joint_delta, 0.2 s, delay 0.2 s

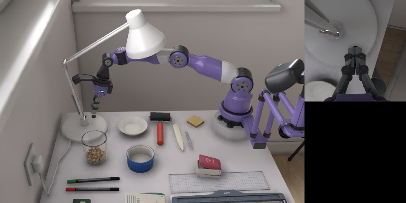R joints 12 66 36 -18 61 -9, 521 -63 53, 29 9 -95, 24 -97 -2, 0. Camera 380 1003 810, -6 -83 -56, -100 6 2

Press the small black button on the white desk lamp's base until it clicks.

R488503499531494483501
